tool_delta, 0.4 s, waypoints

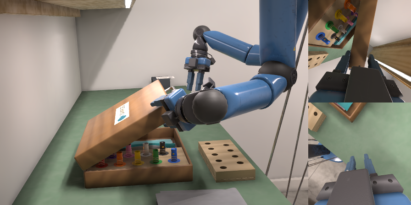R 150 285 1499, -20 94 -27, -81 0 59, 29. L 13 247 969, -44 26 86, -49 -87 1, 56. Base. Camera 449, -1 22 98, 100 4 0

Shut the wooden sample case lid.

R500500500 L499457502496503516499 B500500500
